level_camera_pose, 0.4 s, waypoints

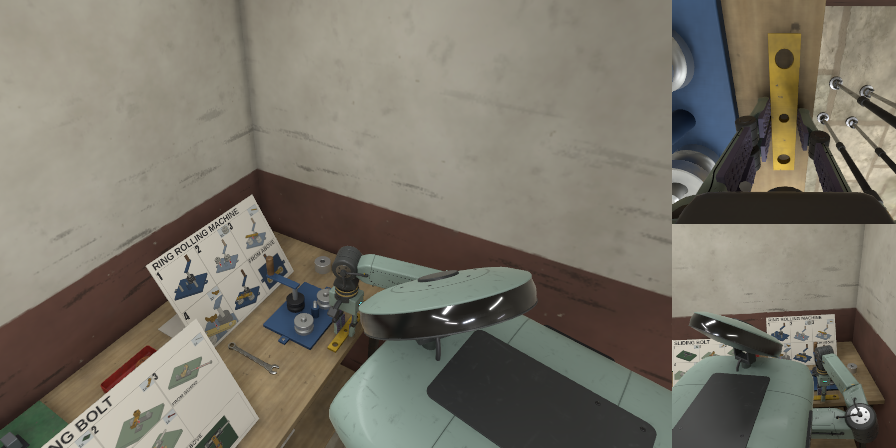R 32 974 877, 0 100 0, 86 0 -51, 28. Base. Camera 1843, 0 57 82, 100 0 0
R508743469500600500586500449028 B500500500

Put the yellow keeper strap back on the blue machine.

R508741469500600500586500449000
